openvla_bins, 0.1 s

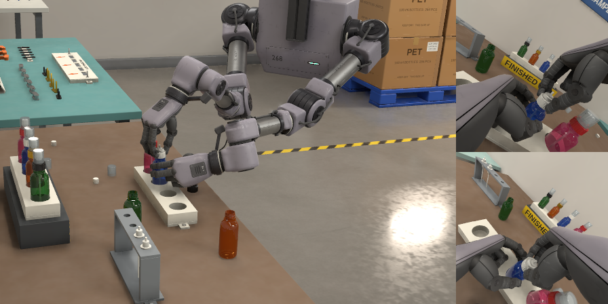R -177 -2 1896, -5 94 35, -76 19 -62, 19, tips 13 30 124, 22 65 125, 5 63 125, -12 43 55, -28 40 51. L -175 38 1907, -74 7 66, 63 -24 74, 31, tips 15 -25 124, 23 -71 125, 5 -71 125, -12 -43 56, -28 -40 51. Base. Camera 787, 5 -94 -35

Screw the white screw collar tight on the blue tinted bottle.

128 128 128 127 130 129 10 128 128 128 128 128 128 128 128 128 128 128 128 128 128 128 128 128 128 128 128 128 45 128 128 128 128 128 128 128 128 128 128 128 128 128 128 128 128 128 128
